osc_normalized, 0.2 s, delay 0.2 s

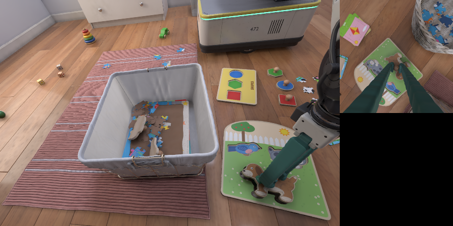R 131 1107 72, -3 1 -100, 87 50 -2, 24. Camera 388 1301 634, 15 -64 -75, -99 -7 -13

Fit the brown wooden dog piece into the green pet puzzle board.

[0.000, 0.005, -0.010, 0.000, 0.000, 0.000, 0.99]
